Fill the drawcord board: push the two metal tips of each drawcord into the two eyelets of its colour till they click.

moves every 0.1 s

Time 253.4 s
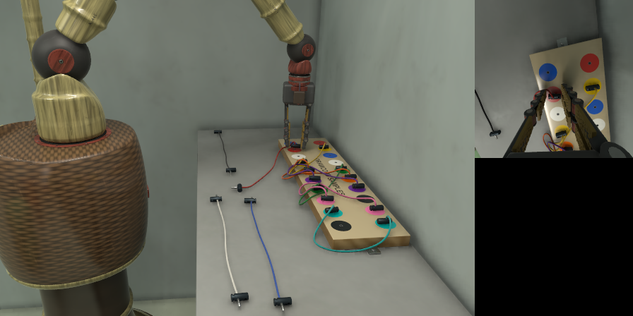C523 R545607545500600500600500490034e472466519

R498483503
hold
R500499499
R500499499500500500479
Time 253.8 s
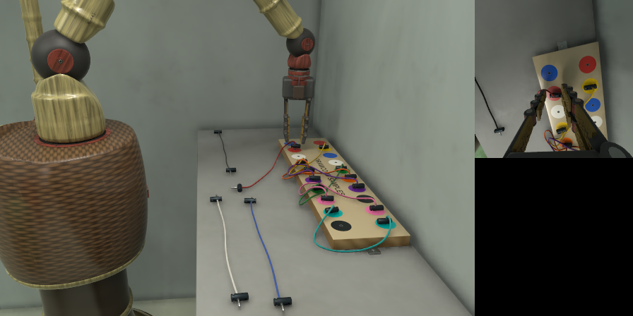C523 R545604546500600500600500490034e471464519

hold
hold
hold
hold
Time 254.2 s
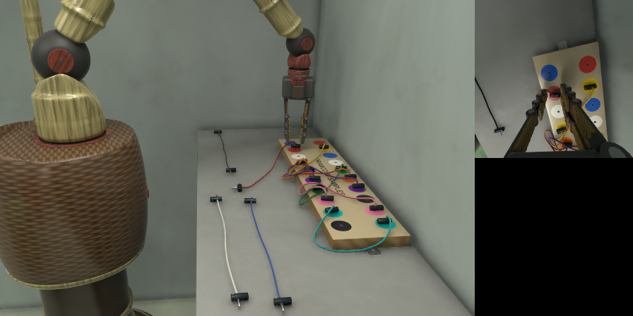C523 R544604545500600500600500490026e471464519

hold
hold
hold
R500499499
R499504499
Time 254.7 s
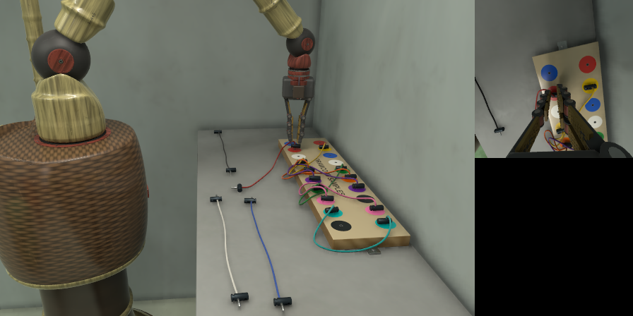C523 R545604545500600500600500490013e471464519

R498509498
R496511498
R496511498
R495514497
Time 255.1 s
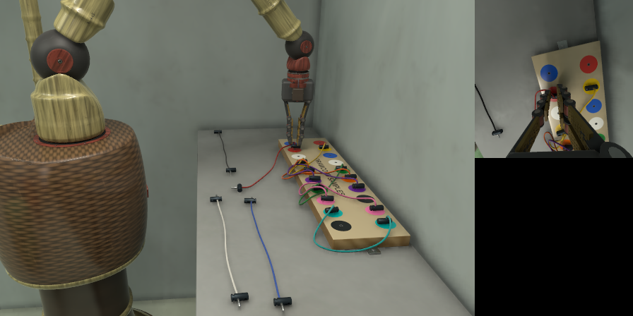C523 R544606545501600500600499490013e471465520

R494516497
hold
R494512498
hold
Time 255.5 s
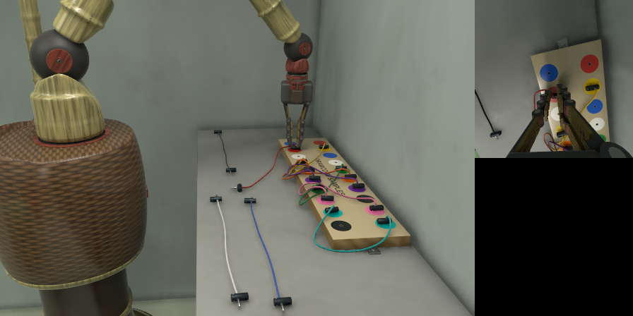C523 R544607545502600500599498490013e472466520

hold
R497505499
R498498500500500502526
R499489499
R497478497501501501500
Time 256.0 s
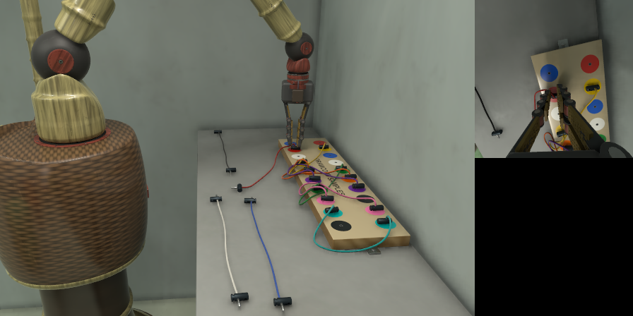C523 R544606545500600499599500490013e471466520

R490465487501507500500
R480460474501514500500
R470468459501524500500
R464480448500533501500
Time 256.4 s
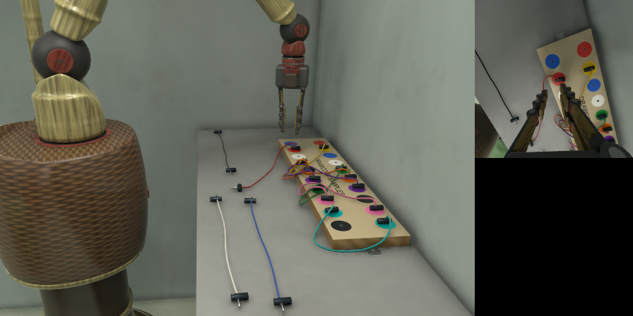C523 R537593537501600501596499472032e461454513

R460490442500540501500
R459495440500543501500
R457499439500543501500
R457503440499543501500
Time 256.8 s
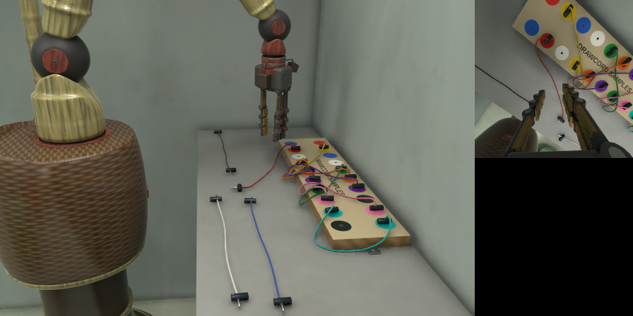C523 R521591513501600502566501425039e449445501

R459509443499540501500
R462516447499534501500
R469521457499525501500
R476524468499516501500
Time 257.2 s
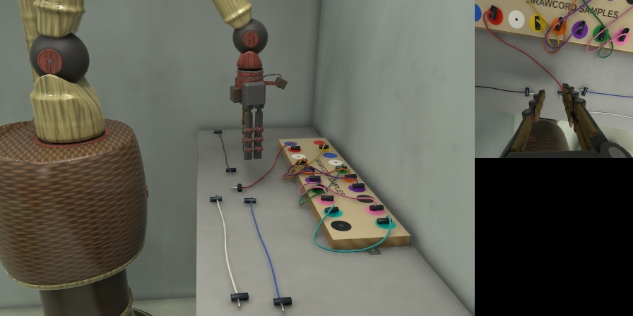C523 R506597493501600502524502403039e444443492

R485520480499508500500
R490513488
R495504495
hold
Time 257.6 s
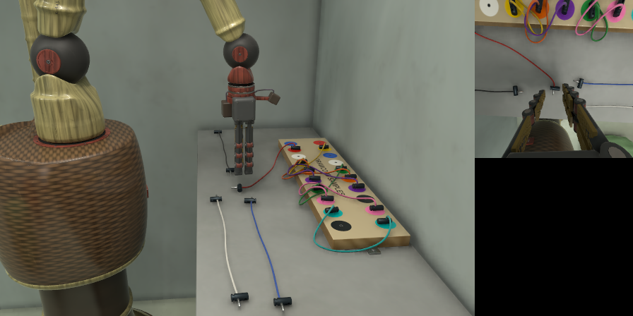C523 R501603487501600501517501401039e446445489

hold
hold
hold
hold
hold
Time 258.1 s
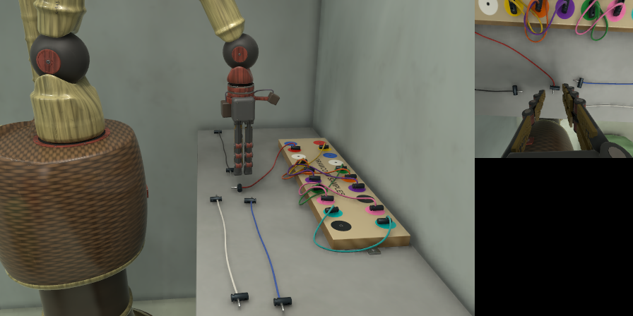C523 R501603487501600501517501401039e446445489

R503511500499500506500
R506522500498500511500
R506527500498500510500
R503521500
